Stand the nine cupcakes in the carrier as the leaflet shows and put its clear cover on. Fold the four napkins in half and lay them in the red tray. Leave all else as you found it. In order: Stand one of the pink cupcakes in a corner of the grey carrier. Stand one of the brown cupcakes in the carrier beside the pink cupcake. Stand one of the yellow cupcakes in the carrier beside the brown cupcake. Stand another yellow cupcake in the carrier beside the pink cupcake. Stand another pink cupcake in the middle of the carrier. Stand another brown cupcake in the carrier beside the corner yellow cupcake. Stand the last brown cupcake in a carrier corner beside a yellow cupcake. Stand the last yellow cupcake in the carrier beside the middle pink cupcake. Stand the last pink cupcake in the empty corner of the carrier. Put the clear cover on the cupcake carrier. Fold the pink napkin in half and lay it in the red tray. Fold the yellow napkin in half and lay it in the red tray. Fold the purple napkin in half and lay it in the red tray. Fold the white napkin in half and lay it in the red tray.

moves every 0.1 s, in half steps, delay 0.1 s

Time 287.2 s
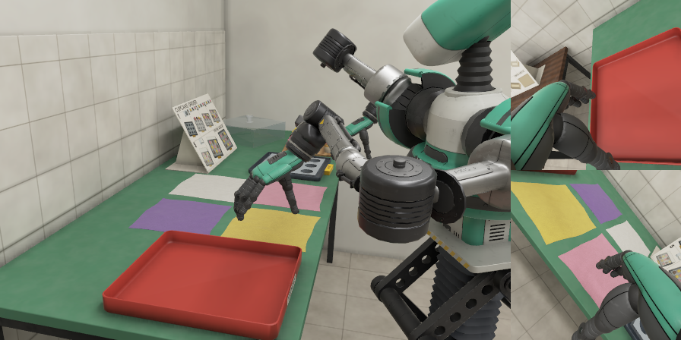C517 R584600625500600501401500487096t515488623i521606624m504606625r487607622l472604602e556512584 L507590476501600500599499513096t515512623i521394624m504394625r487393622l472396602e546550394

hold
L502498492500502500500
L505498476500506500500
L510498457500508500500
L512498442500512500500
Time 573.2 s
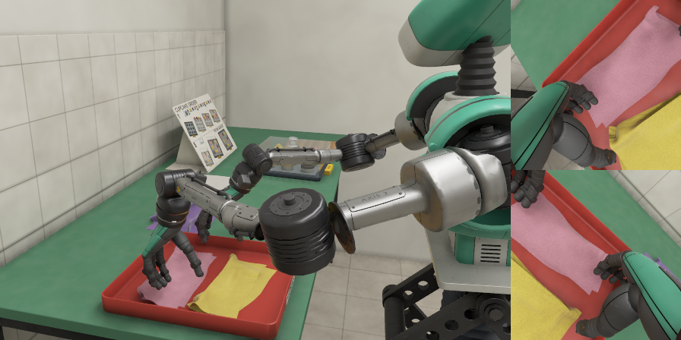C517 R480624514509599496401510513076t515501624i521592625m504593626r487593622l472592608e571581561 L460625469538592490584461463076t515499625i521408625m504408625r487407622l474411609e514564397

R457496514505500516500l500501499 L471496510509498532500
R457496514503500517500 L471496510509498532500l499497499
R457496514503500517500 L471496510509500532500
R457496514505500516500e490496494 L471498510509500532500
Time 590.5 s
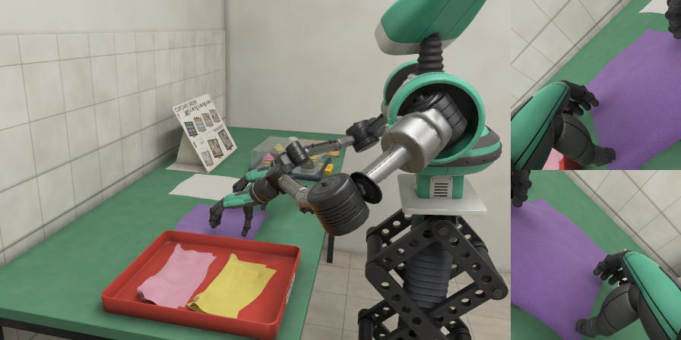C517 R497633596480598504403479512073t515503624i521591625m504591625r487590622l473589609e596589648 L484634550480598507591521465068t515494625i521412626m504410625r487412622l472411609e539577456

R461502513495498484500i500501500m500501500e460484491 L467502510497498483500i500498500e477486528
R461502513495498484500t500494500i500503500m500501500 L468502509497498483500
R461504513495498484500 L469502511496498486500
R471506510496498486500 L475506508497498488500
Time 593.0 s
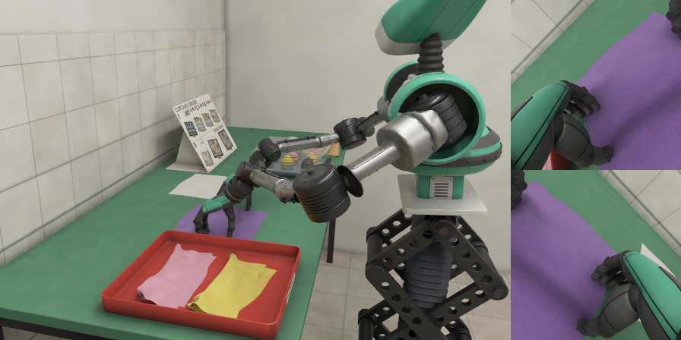C517 R486639600498600498401498510058t515505624i521578625m504578625r487579622l472590609e585586643 L474640554499600502594502466054t514491624i521422625m504422625r487420622l472421609e533576467

Ri500495500m500495500r500495500 Lt501494500i500505500m500505500r500505500l500505500
Ri500495500m500495500r500495500 Lt501493500i500505500m500505500r500505500l500505500
Rt501507500i500495500m500495500r500494500 Li500505500m500505500r500506500l500505500
Ri500495500m500495500r500494500 Li500505500m500505500r500506500l500505500
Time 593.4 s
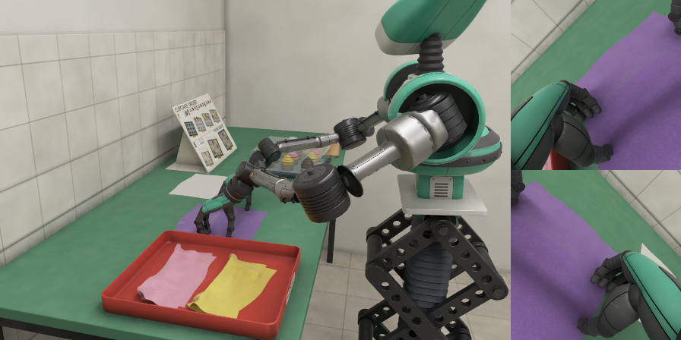C517 R486639600498600498401498510051t514507624i521572626m504573625r487573622l472591609e585586643 L474640554499600502594502466046t515489624i521428626m504428625r488426622l472427609e533576467

Rt501507500i500495500m500495500r500494500 Lt500493500i500505500m500505500r500506500l500505500
Rt500507501i500494500m500495500r500494500 Li500506500m500505500r500506500l500505500
Rt500507501i500495500m500494500r500494500 Lt500493500i500506500m500505500r500506500l500505500
Rt500507500i500494500m500494500r500494500 Lt500493500i500506500m500505500r500506500l500505500
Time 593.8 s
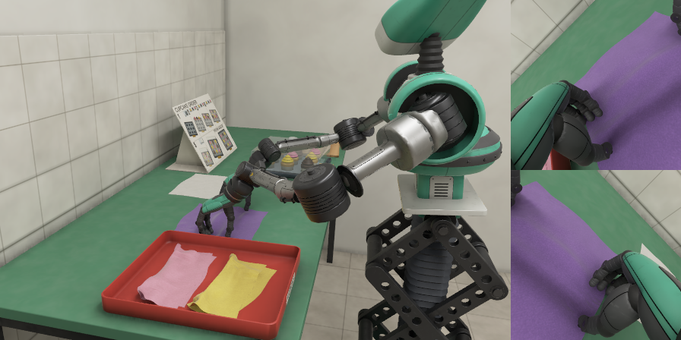C517 R486639600498600498401498510042t515509625i521565626m504567626r487566622l472591609e585586643 L474640554499600502594502466037t514486624i521435626m504434625r488434622l472433609e533576467

Ri500494500m500494500r500494500 Lt501493500i500506500m500505500r500506500l500505500
Rt501502500i500494500m500494500r500494500 Lt501493500i500506500m500505500r500506500l500505500
Ri500494500m500494500r500494500 Lt501497500i500506500m500505500r500506500l500505500
Ri500494500m500494500r500494500 Li500506500m500505500r500506500l501505500
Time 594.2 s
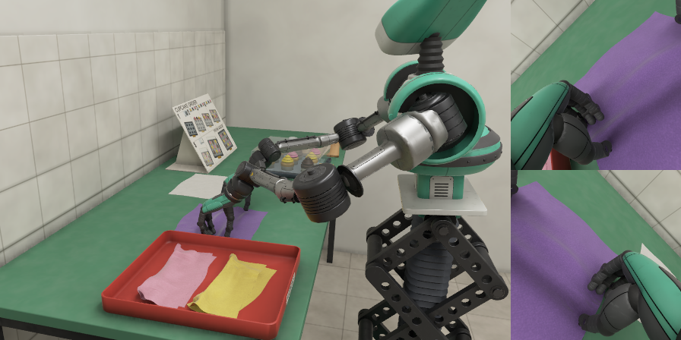C517 R486639600498600498401498510035t515510624i521559626m504561626r487560622l472591609e584586643 L474640554499600502594502466030t515485625i521441626m504439625r487440622l472439609e533576467

Ri500494500m500494500r500494499 Li500506500m500505500r500506500l501506500
Ri500494500m500494500r500494499 Li500506500m500505500r500506500l500506500
Ri500494499m500493499r500494500 Li500507499m500505500r500506499l500505500
Ri500493499m500498499r500495500 Li500508498m500505500r500506499l500505500
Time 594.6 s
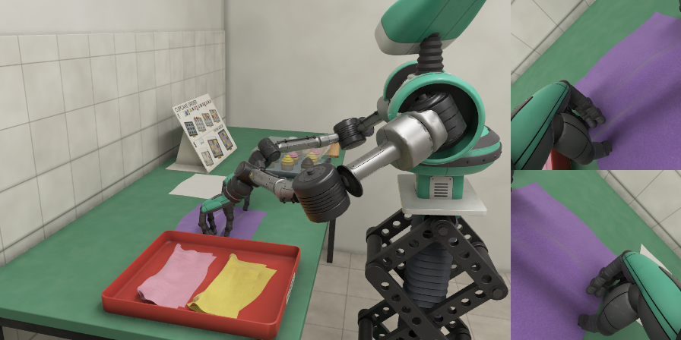C517 R485639600497600498401498510029t515510625i521553626m504556627r487552621l472591609e584586643 L474640554499600502594502466024t515485624i521446626m504445625r487447622l472446609e533576467

Rt501519498i499491497m500494497r500495500l501499500 Lm500505500r500505500l500505500
Rt502534493i498486494m500492496 Lm500505500r500503500
Rt504546486i498481490m501488495l500498501 Lt500498500m500506500
Rt504537486i497484491m501488496l500497501 Lt501479497i499507497m500504498
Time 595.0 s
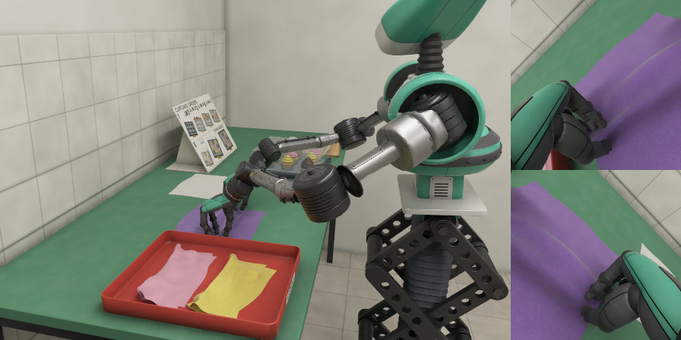C517 R486639600498600498401498510000t516530622i521540622m504549623r487547622l473589609e585586643 L474640554498600502594502466017t515483624i521454624m504449626r487453622l472451609e533576467

Ri497487492m501490497 Lt503464490i498514493m501508495
Rt505524489i497485491l500499500 Lt504456483i497519490m501511493
Rt505525489 Lt504464484m501510495
Rt505526488l501500500
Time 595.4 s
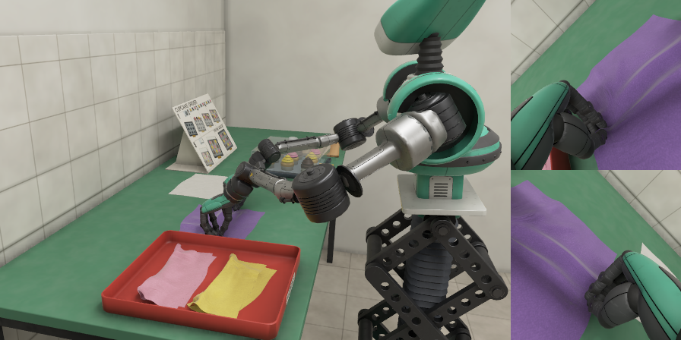C517 R485640600498600498401498510000t514537621i521543623m504542623r488547621l472587610e585586643 L474640554499600502594502466000t515468623i521455624m505456623r487453621l472451609e533576467

Rt505527488l500499500 Lt505467485
Lt505466484
Rt505526487
Lt505466484
R500498500l500499500 L500498500
R500492500 L500496500
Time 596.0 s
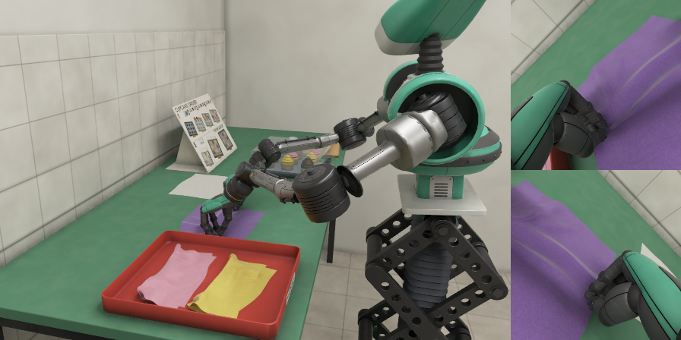C517 R485639600498600498401498510000t514539621i521544623m504543623r487547621l472586610e585586643 L474640554499600502594502466000t515466623i521454624m504456623r487453621l472451609e533576467

R502486499 L500492500t505466484
R502484499 L500488500
R502482499 L500488500
R502482499 L500488500
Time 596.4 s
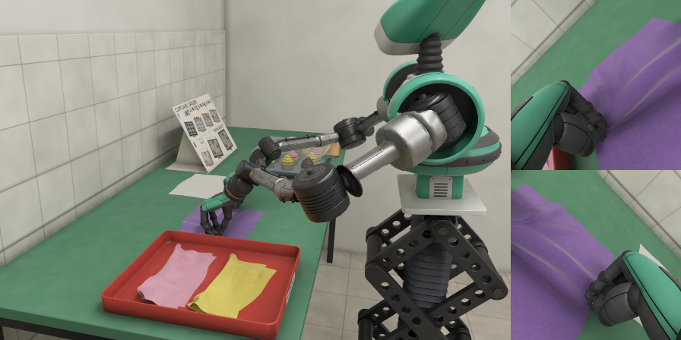C517 R486637600498600498401498510000t514539621i521544623m504543623r487547621l472585610e585586643 L474638554499600502594502466000t515466623i521454624m504456623r487453621l472451609e533576467

R503482501t505525488i497484492m501496497r500502500 L500488500
R503484501t504516492i498491495m500500498r500504500 L500488500
R503486501t503512495i499495497m500502499r500505500 L500490500
R502492499t501498500i501509502m499513503r499513502l500503500
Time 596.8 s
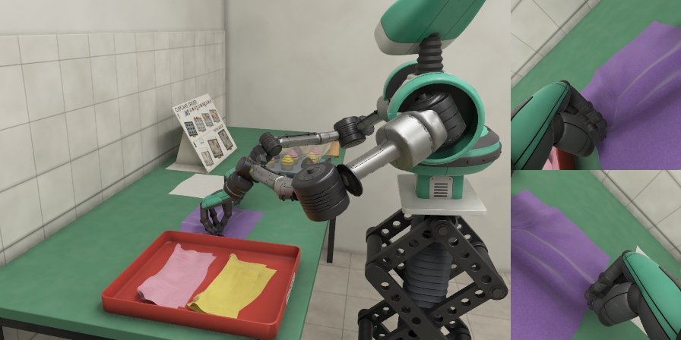C517 R486633600498600498401498510000t514539621i522544623m504545623r488550621l472585610e585585644 L474636554499600502594502466000t515466623i521454624m504456624r487453621l472451609e533575467

Rt500477503i501532505m498531505r499529502l500505499 L500498500
Rt500463503i502544503m499544503r499537501l500505499
Ri501536501m500532500r499524499l501504499
Ri498520498r501511499
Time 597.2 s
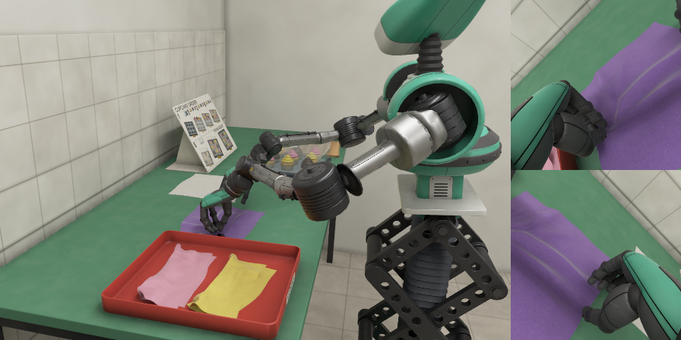C517 R486633600498600498401498510050t514514624i524579628m503580628r486581624l472590609e585585644 L474636554499600502594502466000t515466623i521454624m504456624r487453621l472451609e533575467

Rt500494500i498506498m501505499r501506498
Rm501502499r501505499
hold
hold
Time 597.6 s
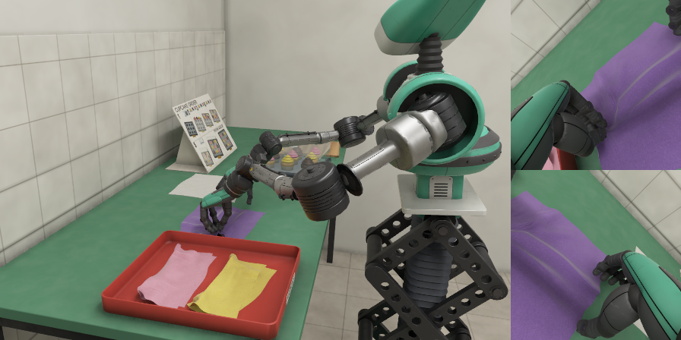C517 R486633600498600498401498510072t514503624i522590626m504590626r487589622l473591609e585585644 L474636554499600502594502466000t515466623i521454624m504456624r487453621l472451609e533575467

R502502499t501501500i499499499
R502506499
R500510500
R500510500
R500510500
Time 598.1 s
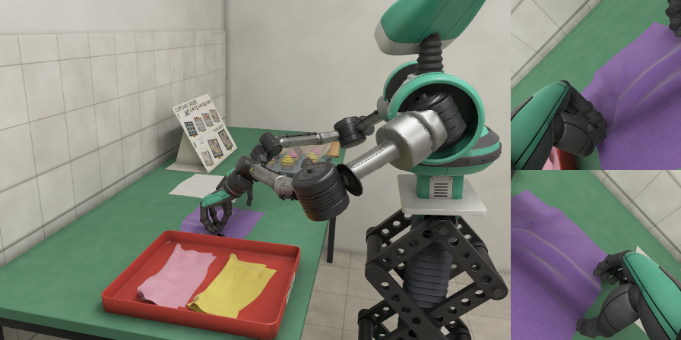C517 R486634600498600498401498510071t515504624i521589625m504590625r487590622l473591609e585585644 L474636554499600502594502466000t515466623i521454624m504456624r487453621l472451609e533575467

R500510500
R500510500
R500510500
R500510500
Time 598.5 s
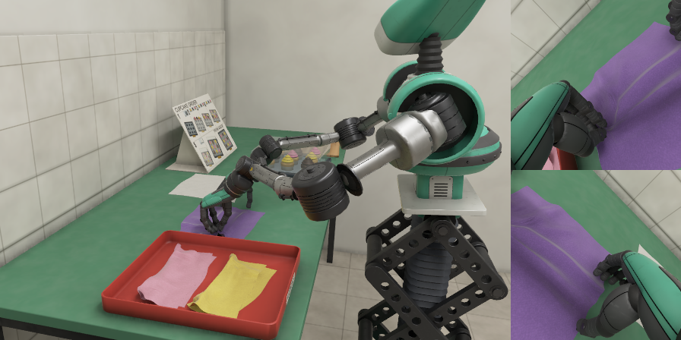C517 R486637600498600498401498510071t515504624i521589625m504590625r487590622l473591609e585586644 L474636554499600502594502466000t515466623i521454624m504456624r487453621l472451609e533575467

R500510500
R502510499
R502508499
hold
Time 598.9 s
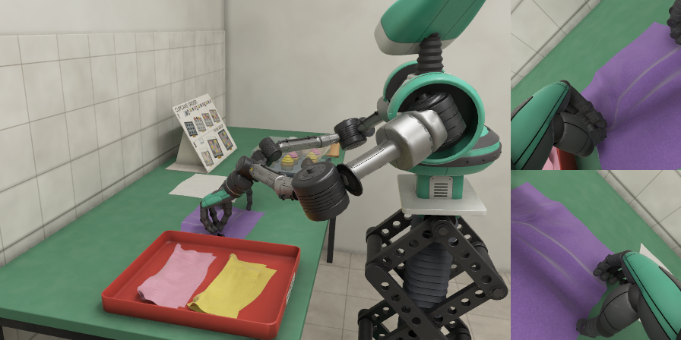C517 R486639600498600498401498510071t515504624i521589625m504590625r487590622l473591609e585586643 L474636554499600502594502466000t515466623i521454624m504456624r487453621l472451609e533575467

hold
Rt500502500i500497500m500498500r500498500l500498501
R500504500t500506500i500494500m500495500r500495500l500495501
Ri500494500
Ri500494500m500495500r500495500l500496500
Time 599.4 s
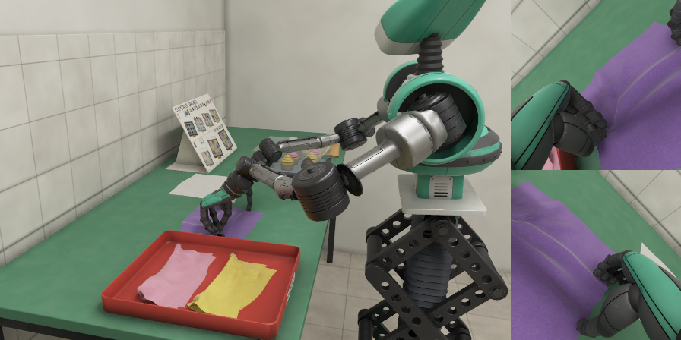C517 R486639600498600498401498510067t515504624i521585625m504587625r487587622l473587610e585586643 L474636554499600502594502466000t515466623i521454624m504456624r487453621l472451609e533575467

Rt500506500i500494500m500495500r500495500l500497499
Rt500506500i500494500m500495500r500495500l500497500
Rt500502500i500495500m500495500r500495500l500496500
Ri500495500m500495500r500495500l500495500
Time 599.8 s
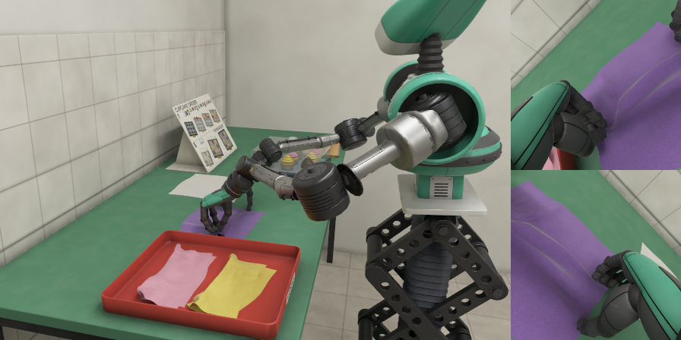C517 R486639600498600498401498510060t514506624i521579625m504582625r487581622l473583609e585586643 L474636554499600502594502466000t515466623i521454624m504456624r487453621l472451609e533575467

Ri500495501m500495500r500495500
Rm500495500r500495500l500496500
Ri500495500m500495500r500495500l500495500
Ri500493500m500495500r500495500
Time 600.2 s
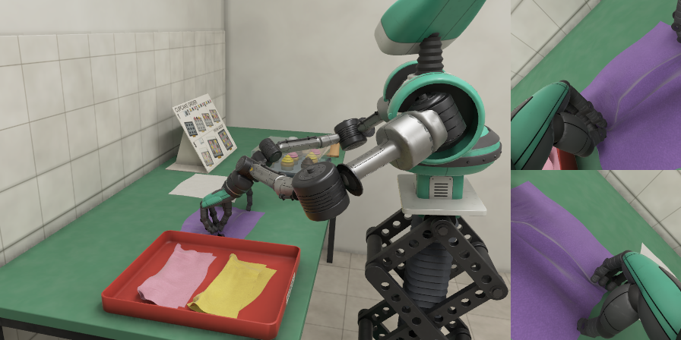C517 R486639600498600498401498510056t514505624i521574626m504578626r487576622l473578609e585586643 L474636554499600502594502466000t515466623i521454624m504456624r487453621l472451609e533575467

Ri500493500m500495500r500495500l500496500
Ri500494500m500494500r500495500l500496500
Ri500493500m500494500r500495500l500495500
Ri500492499m500494499r500495500
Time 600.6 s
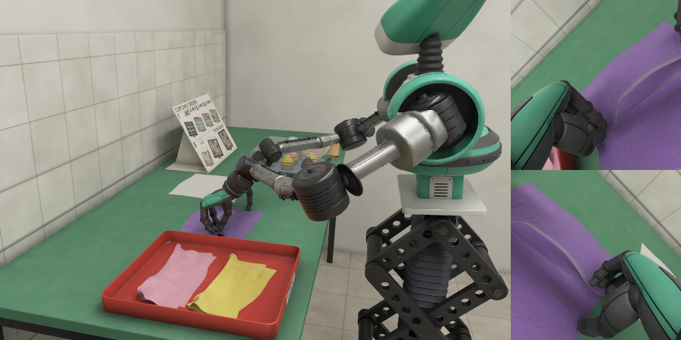C517 R486639600498600498401498510051t514505624i521567626m504573626r487570622l473573609e585587643 L474636554499600502594502466000t515466623i521454624m504456624r487453621l472451609e533575467

Ri500493499m500494499r500495500l500495500
Ri500492499m500494499r500495500l500495500
Rm500495500r500495500l500495500
Ri500495500m500496500r500495500l500495500
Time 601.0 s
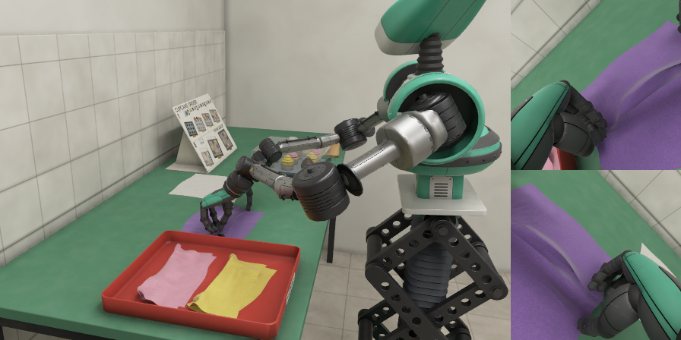C517 R486639600498600498401498510042t514505624i521559625m504566625r487564622l473567609e585587643 L474636554499600502594502466000t515466623i521453624m504456624r487453621l472451609e533575467

Ri500495500m500496501r500495500l500495500
Ri500494499m500496500r500495500l500495500
Ri500493499m500495500r500495500l500495500
Ri500493499m500494500r500495500l500495500
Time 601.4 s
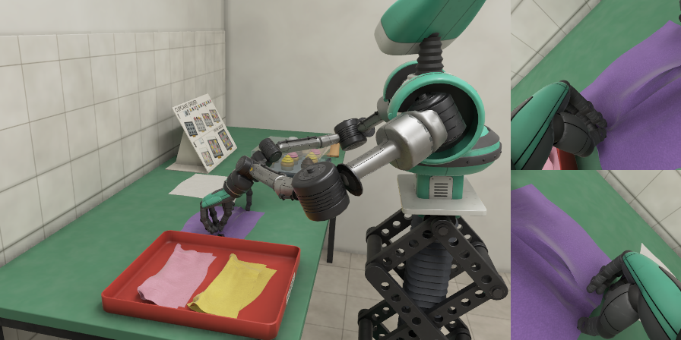C517 R486639600497600498401498510037t515506624i521554626m504561625r487557622l472560609e585587643 L474636554499600502594502466000t515466623i521453624m504456624r487453621l472451609e533575467

Rr500495500l500495500
Ri500495499m500495500r500494500l500495500
Rm500494500r500494500l500495500
Rt501512500m500498499l500494500
